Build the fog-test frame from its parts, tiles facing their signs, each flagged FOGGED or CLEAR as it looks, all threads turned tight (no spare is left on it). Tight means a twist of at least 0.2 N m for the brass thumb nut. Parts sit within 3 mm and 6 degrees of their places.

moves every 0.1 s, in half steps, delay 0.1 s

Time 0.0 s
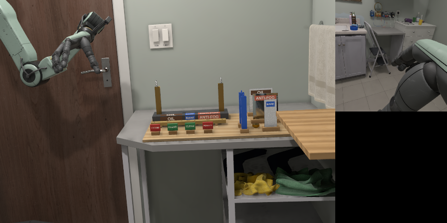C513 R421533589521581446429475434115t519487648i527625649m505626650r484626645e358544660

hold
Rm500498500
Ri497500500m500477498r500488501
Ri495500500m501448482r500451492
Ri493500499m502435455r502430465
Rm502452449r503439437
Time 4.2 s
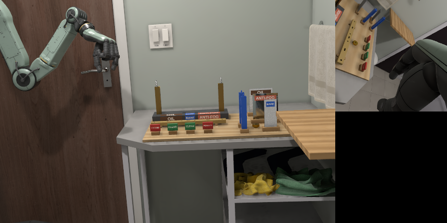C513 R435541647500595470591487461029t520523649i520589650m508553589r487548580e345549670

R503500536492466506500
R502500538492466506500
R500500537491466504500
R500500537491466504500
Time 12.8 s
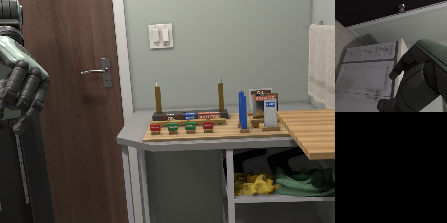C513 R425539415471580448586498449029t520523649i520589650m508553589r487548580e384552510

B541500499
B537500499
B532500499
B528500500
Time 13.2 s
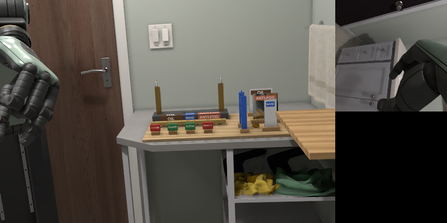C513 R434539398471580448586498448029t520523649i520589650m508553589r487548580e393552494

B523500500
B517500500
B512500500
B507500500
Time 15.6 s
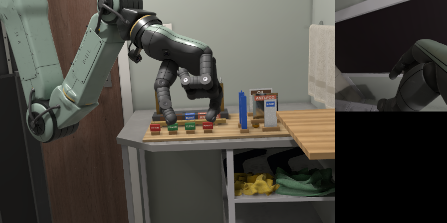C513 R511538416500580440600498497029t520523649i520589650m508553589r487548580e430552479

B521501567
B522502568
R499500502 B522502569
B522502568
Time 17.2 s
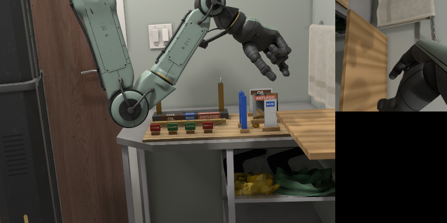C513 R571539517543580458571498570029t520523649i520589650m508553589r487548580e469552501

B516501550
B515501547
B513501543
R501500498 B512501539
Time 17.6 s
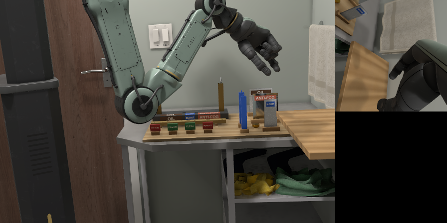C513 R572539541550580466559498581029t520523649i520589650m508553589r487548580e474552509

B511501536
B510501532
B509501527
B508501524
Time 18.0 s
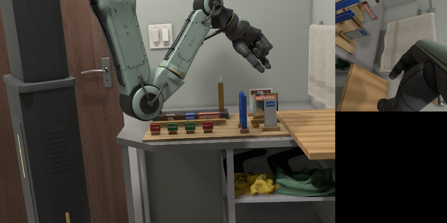C513 R571539558553580472550498587029t520523649i520589650m508553589r487548580e477552515

B506501520
B504501515
R501498498 B503501510
B502501506
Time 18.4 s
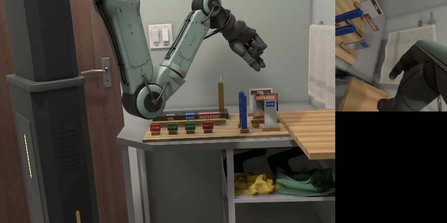C513 R569539567555580475544498590029t520523649i520589650m508553589r487548580e478552518

R501500498
hold
hold
R493504511500498500500
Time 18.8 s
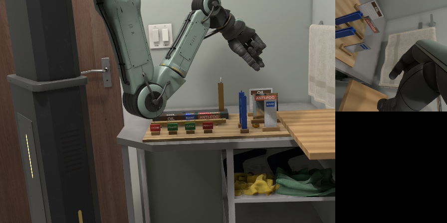C513 R569539568555580475543498590029t520523649i520589650m508553589r487548580e479552519

R489510526500494500500
R482516543500488500500
R474520557500486500500
R467526570500484500500
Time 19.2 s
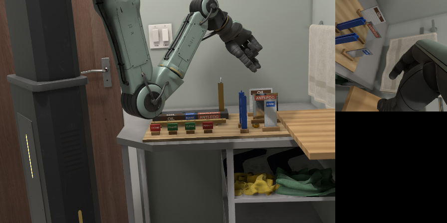C513 R567541574556580478539498592029t520523649i520589650m508553589r487548580e477552519

R464530579500482500500
R468536580502480501500
R472540580502480501500
R477548577502478501500
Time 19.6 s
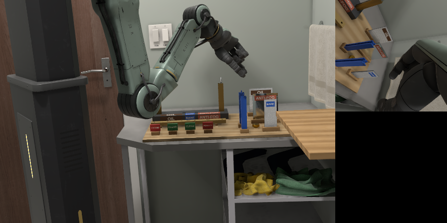C513 R560547591559580485527498596029t520523649i520589650m508553589r487548580e475552520

R486554569502480501500
R497556549502484501500
R508552531502490501500
R513540514
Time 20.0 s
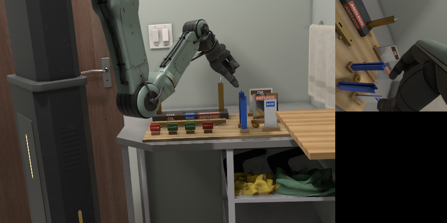C513 R556559606560580493513499599029t520523649i520589650m508553589r487548580e474552521

R512526503
R506514500
R504506499
hold
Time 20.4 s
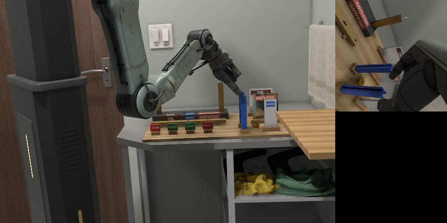C513 R559565608560580495512498599029t520523649i520589650m508553589r487548580e474552520

R500500500
hold
hold
R506510500t500503500i500498500
R511520499501498498500t500505500i500496500
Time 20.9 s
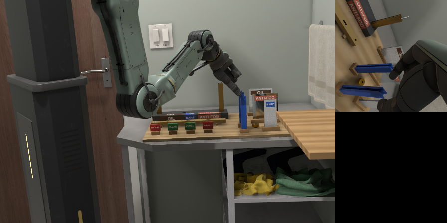C513 R559566608560580495512498599029t520523649i520589650m508553589r487548580e474552520

R513526497
R515528498t500504500i500496500
R513524499t500504500i500496500
R508520500i500496500
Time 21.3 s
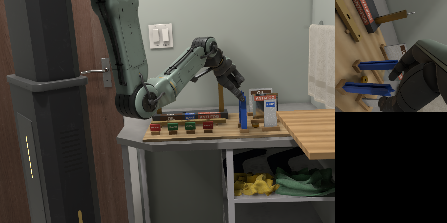C513 R562572607560580495511498599022t520528649i520585650m508553589r487548580e474552519

R504512499t500504500i500496500
Rt500504500i500496500
Rt499504500i500496500
Rt499504500i500496500
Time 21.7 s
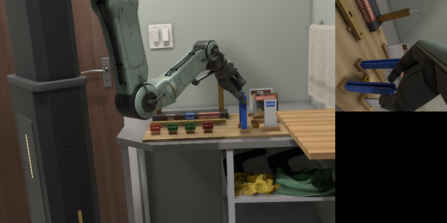C513 R563574607560580496511497599015t520532649i520581650m508553589r487548580e474552519

Rt499504500i500496500
Rt500504500i500496500
Rt500504500i500496500
Rt500504500i500496500
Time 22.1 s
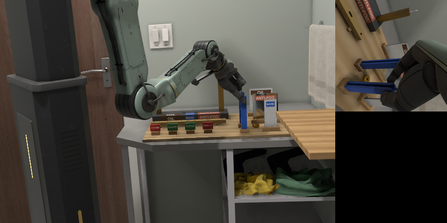C513 R563574607560580496511497599008t519537649i521576650m508553589r487548580e473552519

Rt500504500i500495500
Rt500504500i501495500
Rt500501500i500499500
Rt501507498i501494498m500500499r500500498
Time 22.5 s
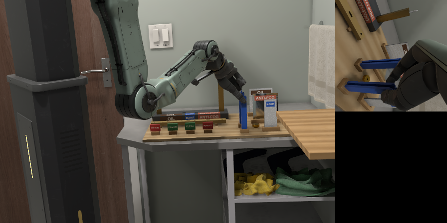C513 R563574607560580496511497599004t519540649i521572651m508553589r487548580e473552519

Rt502514495i502487495m500500496r500500496
Rt502518494i503483494
R500498500m500500496r500500496
R500484500i503483494m500500496r500500497
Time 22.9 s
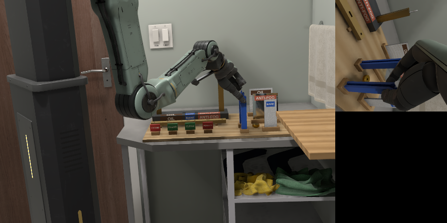C513 R563574607560580496511497599001t520542648i521571650m508553586r487548576e473552519

R500468500m500500496r500500497
R499456502m500500496r500500497
R497448505
R488444520t502517494m500500496r500501497
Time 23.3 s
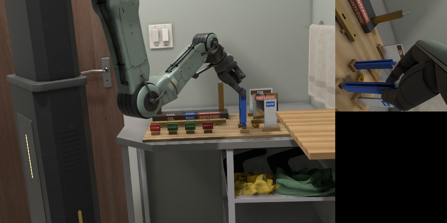C513 R563566607560580496511497599001t519542648i522571650m508553581r487549572e475552520

R477446537
R465452561m500500497r500501497
R456460577m500501497r500501498
R450470584502500501500
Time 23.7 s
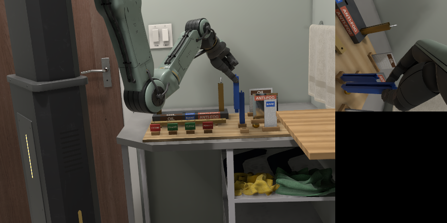C513 R557555618561579496511497599001t519542648i522571650m508553578r487550569e479550528

R450478586r499502499
R449482588
R447486589
R447494587
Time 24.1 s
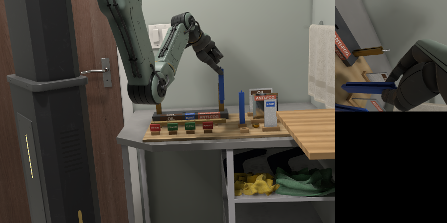C513 R544550640560580496511497599002t519542648i522571650m508554576r486552568e480546544

R447500587
R447508587
R447516587504498501500
R449526582
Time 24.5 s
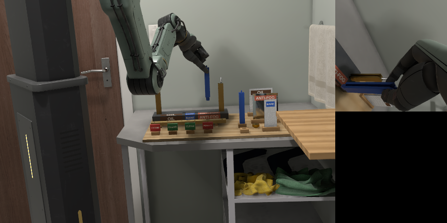C513 R533551657560580496511497599002t519542648i522571650m508554576r486552568e478542553

R453536572
R464542557
R477544537
R488538520
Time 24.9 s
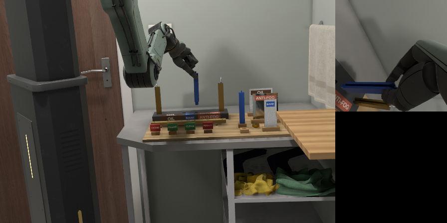C513 R523560673560580496511496599002t519542648i522571650m508554576r486552568e474537563

R497528505
R501518498
R501508498
hold
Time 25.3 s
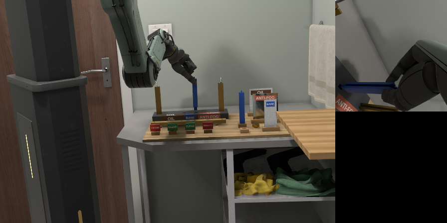C513 R523565673560580497511496599002t519542648i522571650m508554576r486552568e474538562

R500500500
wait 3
R500500500501500498500
R501502498503502497500
R501506498505504497500
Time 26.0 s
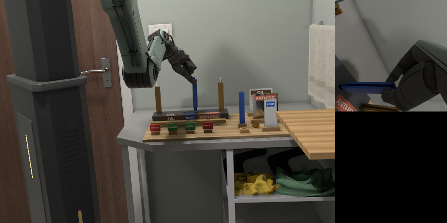C513 R523565674561580497510495599002t519542648i522571650m508554576r486552568e474538562

R501508498
R501510498
R500510500t503517495r500500499
R500508500
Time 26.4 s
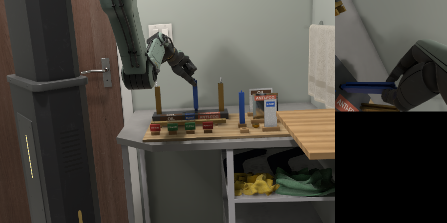C513 R523567673561579498512493599002t519542648i522571650m508554576r486552568e474539561

R500508500
R500510500
R501510498
R501510498
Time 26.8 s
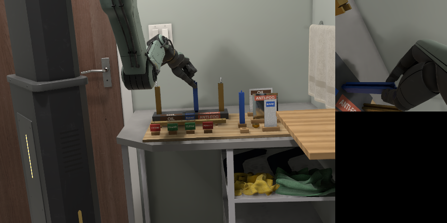C513 R523569673561579498512493599002t520542648i522571650m508554576r486552567e474539561

R500510500
R500508500
R500504500
hold
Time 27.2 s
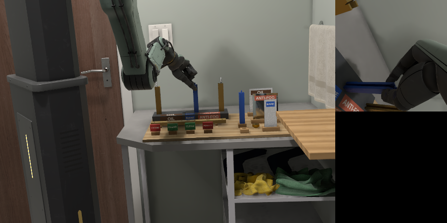C513 R523571673561579498512493599002t520542648i522571650m508554576r486552567e473539560

hold
Rt502509498i501492498
Rt501500500i500499500
Rt500499500i500501500
hold
Rt500499500i500501500
hold
Rt500495500i499505500m500500501r500500501
Rt501492499i499508499m500500502r500498506
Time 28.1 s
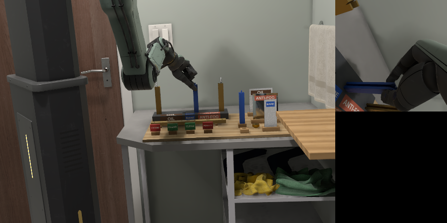C513 R523571673561579498512493599005t519539649i522573650m508554576r486552567e473539560

Rt500493500i499507500m500498508
Rt500496500i499503500m500499505r500499506
Rm500499508r501499506
Rm500500506r501499506
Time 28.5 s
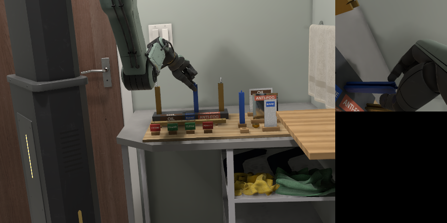C513 R523571673561579498512493599016t519532649i520581650m508553582r486550574e473539560

Rm500500506
Rr500499503
Rm500500502
Rm500500502
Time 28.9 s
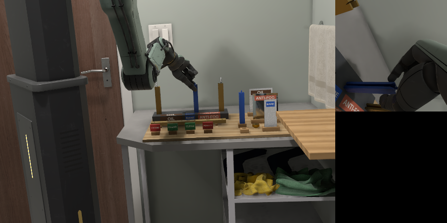C513 R523571673561579498512493599016t519532649i520581650m508552588r487549579e473539560

hold
hold
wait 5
R494486500t500497500i500503500
R485470500t500494500i499506500
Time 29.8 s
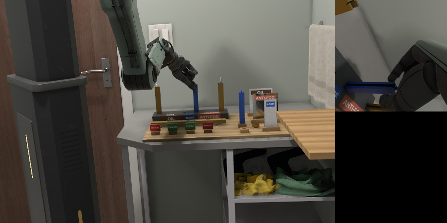C513 R523571673561579498512493599016t519532649i520581650m508552590r487548580e473539560

R483452495t500491500i499509500
R485442486
R503442466
R526448443498500501500
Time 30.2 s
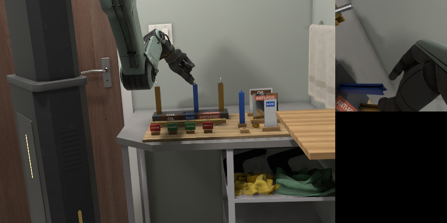C513 R520561672562579498512493599028t519524649i519589650m508552590r487548580e472539560

R549462426
R561478419496500501500
R568490417
R570498417
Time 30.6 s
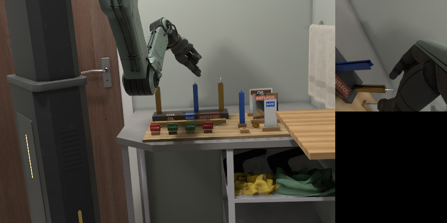C513 R529553657561579498511494599030t519523649i519590650m508552590r487548580e475543552

R571508420496502501500
R573514422
R572522426498500501500
R568528431498500501500
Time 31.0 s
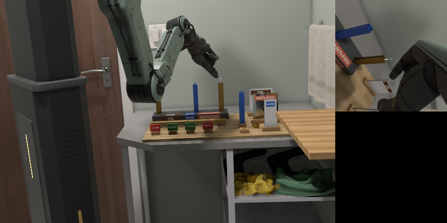C513 R545554639560580496511496599030t519523649i519590650m508552590r487548580e479547542

R560536448
R549542466
R532538482
R516526494
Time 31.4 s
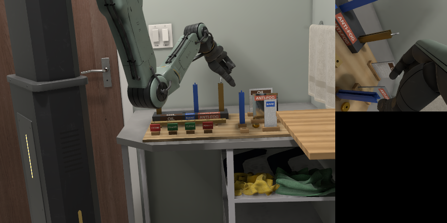C513 R558562627560580496511497599030t519523649i519590650m508552590r487548580e481549534

R509514498
R504506499498500499500
hold
hold
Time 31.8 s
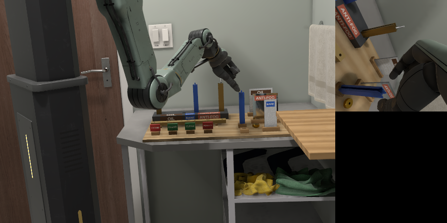C513 R561565626560580495511498599030t519523649i519590650m508552590r487548580e481549533

hold
R504510499t500504500i500496500
R509522498t500506500i500494500
R513528499
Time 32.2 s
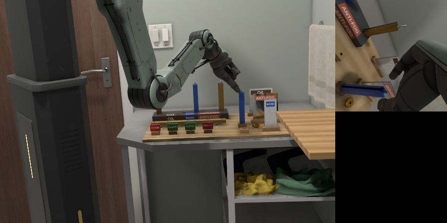C513 R561567626560580495511498599027t519524649i519588650m508552590r487548580e481549533

R515528500501500498500t500504500i501494500
R513526499t500504500i501494500
R511520499i501494500
R507510498t500504500i500494500
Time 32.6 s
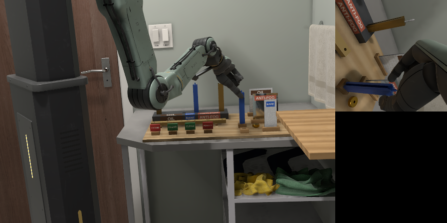C513 R564573626560579495512498599018t520530649i520581650m508552590r487548580e481549532

Rt500504500i500494500
Rt500504500i501494500
Rt500504500i501494500
Rt500504500i501494500
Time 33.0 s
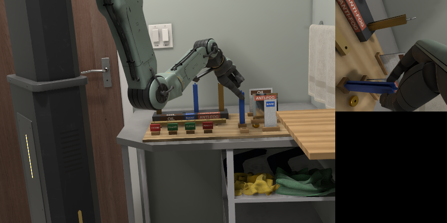C513 R565574626561579495511498599009t520535649i521573650m508552590r487548580e481549532

Rt500504500i501494500
Rt500505500i501494500
Rt500503499i500496499
Rt500509497i501490496m500500497r500501497
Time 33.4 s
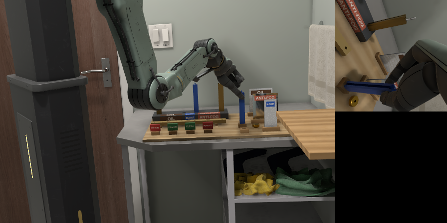C513 R565574626561579495511498599005t520537649i522569651m508552590r487548580e481549532

Rt501516495i502484493m500499496r500500496
Rt502518494i503483493
Rt502518495m500500496r500500496
R500498500m500500496
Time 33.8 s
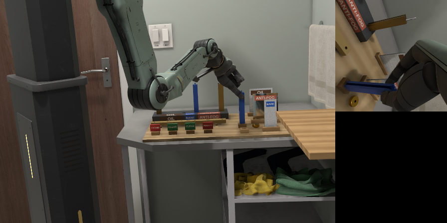C513 R565574626561579495511498599002t520538648i522567650m508551586r487548576e481549532

R500486500m500500496r500500497
R500470500m500500496r500501497
R498458501
R493450504m500500496r500501497
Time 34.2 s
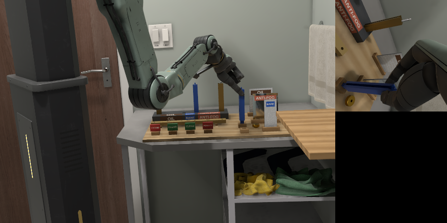C513 R565569626561579495511498599003t519538648i522567650m508552581r487549572e482549532

R482446512
R468446520m500501497r500501497
R447454533
R430460545500500500500
